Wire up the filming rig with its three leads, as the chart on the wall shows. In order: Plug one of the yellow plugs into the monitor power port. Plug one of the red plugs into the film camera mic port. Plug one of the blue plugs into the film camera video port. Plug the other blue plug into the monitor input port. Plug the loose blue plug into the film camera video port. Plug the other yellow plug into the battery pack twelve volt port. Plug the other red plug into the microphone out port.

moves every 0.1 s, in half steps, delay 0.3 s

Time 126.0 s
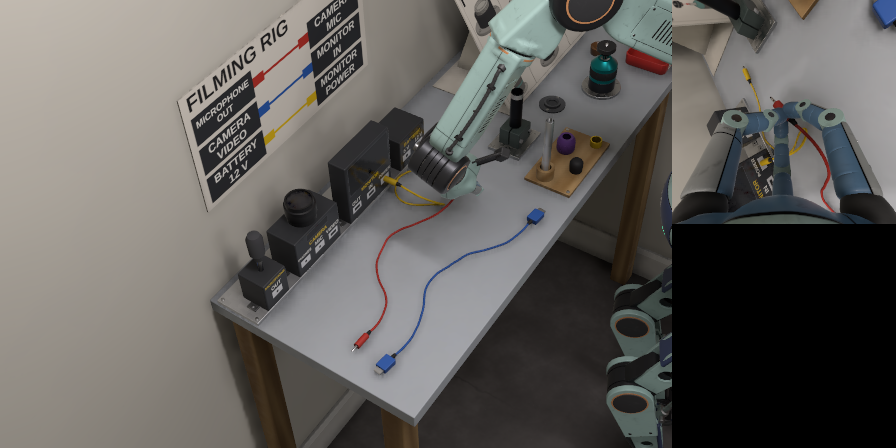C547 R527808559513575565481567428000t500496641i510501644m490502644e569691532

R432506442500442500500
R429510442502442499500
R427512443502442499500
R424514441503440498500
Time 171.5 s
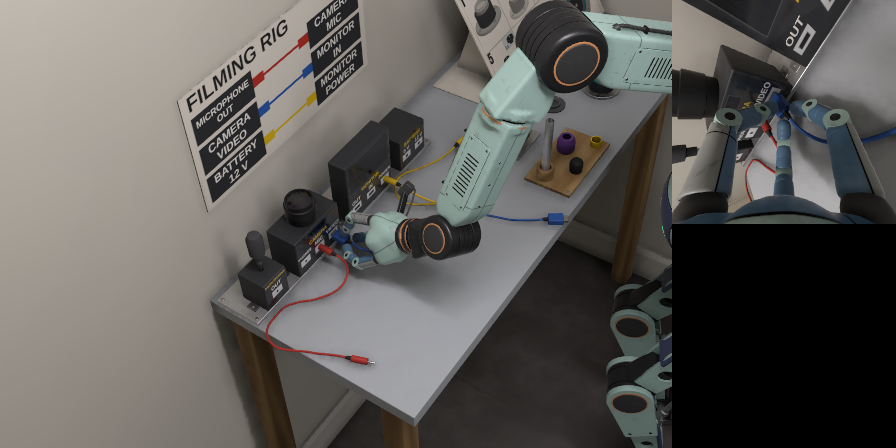C547 R478817535433555550544584468017t500484647i514508646m486508647e561708522

hold
hold
hold
Ri500498501
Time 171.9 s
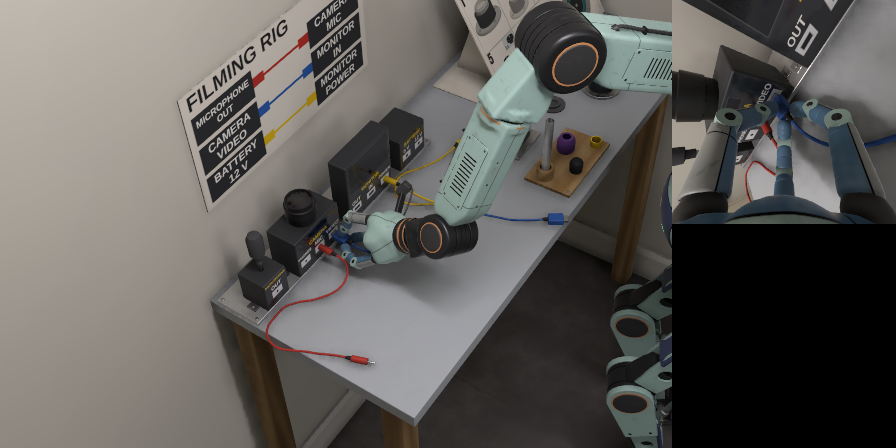C547 R478817536433555550544584468017t500484647i514509646m486509647e561708522

hold
Rm501497499
Ri499498500
hold
hold
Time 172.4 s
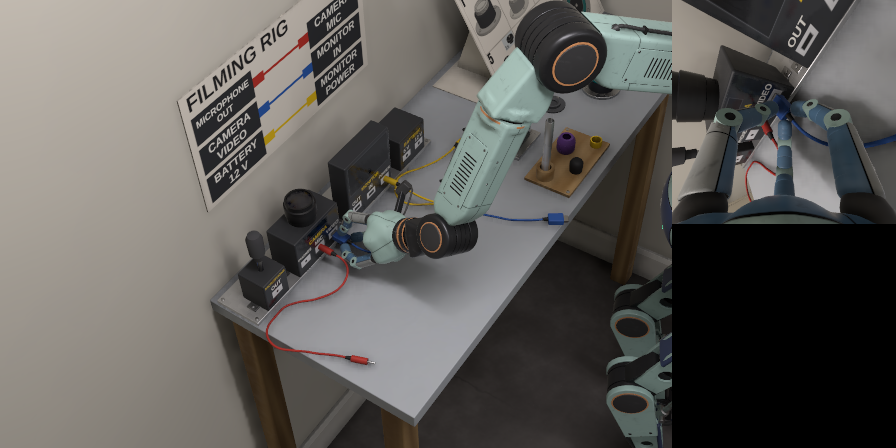C547 R478817536433555550544584468017t500484647i514509647m486509647e561708522

Ri499498499
Ri499497499m501497499
Rm501496499
R493498504
R492494506
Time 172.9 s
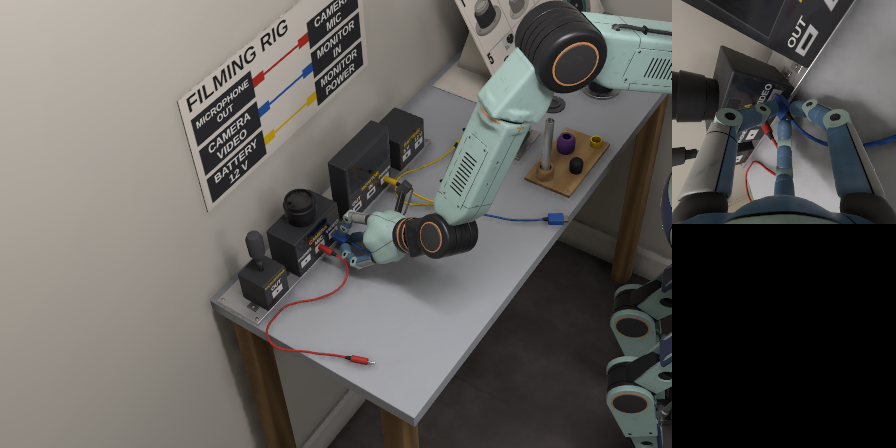C547 R478817536433555550544584468017t500484647i514509647m486509647e561708522

R491492508
R490494510
hold
Ri499496499
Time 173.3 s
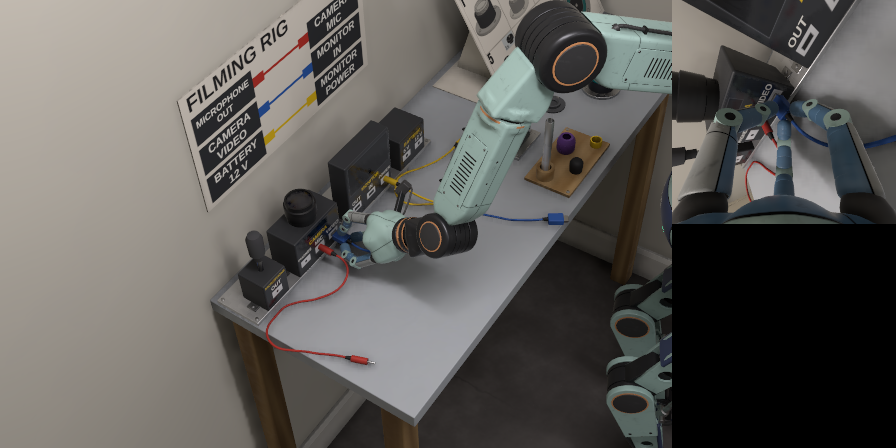C547 R477816536433555550545584468017t500484647i514509647m486509647e561708523

Ri499495499m501495499
hold
hold
R490500510m502494500
R488500511i498495499
